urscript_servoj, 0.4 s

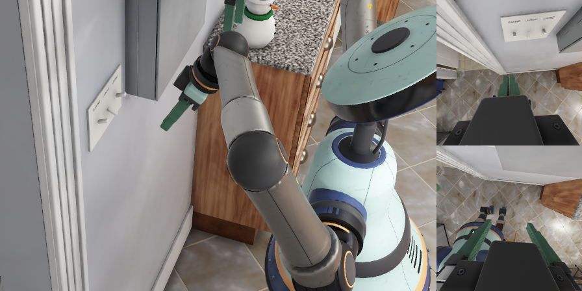R joints 164 27 -131 75 -32 112 -145, 352 -211 1364, 0 0 -100, 0 -100 0, 80. L joints 154 14 -112 96 -56 77 -108, 410 24 1270, 47 0 -88, 0 -100 0, 3. Torso joints 388. Camera 72 1064 2197, 16 -73 -67, -95 -29 8
servoj([2.8691, 0.4680, -2.2844, 1.3111, -0.5522, 1.9475, -2.5271]) # right
rq_move(0) # right
servoj([2.6796, 0.2401, -1.9469, 1.6821, -0.9814, 1.3393, -1.8862]) # left
rq_move(246) # left
set_torso([0.388])

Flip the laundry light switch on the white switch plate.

servoj([2.8678, 0.4662, -2.2841, 1.3069, -0.5521, 1.9494, -2.5284]) # right
servoj([2.6494, 0.1247, -1.9940, 1.8159, -1.3849, 1.1405, -1.5459]) # left
rq_move(255) # left
